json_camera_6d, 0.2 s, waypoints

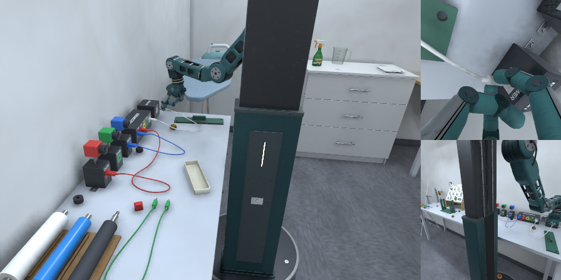R -233 -167 1525, -51 74 43, -85 -50 -15, 20, tips 0 29 106, 11 6 151, -11 6 151. Base. Camera 596, 4 -89 -45
{"arm": {"position": [-0.233, -0.167, 1.525], "rotation": [-0.107, 0.447, -0.888, -0.854, -0.499, -0.149], "gripper": 0.020, "thumb": [0.000, 0.029, 0.106], "index": [0.011, 0.006, 0.151], "middle": [-0.011, 0.006, 0.151]}, "base": [0.000, 0.000, 0.000]}

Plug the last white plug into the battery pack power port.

{"arm": {"position": [-0.241, -0.164, 1.527], "rotation": [-0.108, 0.440, -0.891, -0.856, -0.496, -0.142], "gripper": 0.005, "thumb": [0.000, 0.029, 0.106], "index": [-0.006, -0.003, 0.140], "middle": [0.006, -0.003, 0.140]}, "base": [0.000, 0.000, 0.000]}
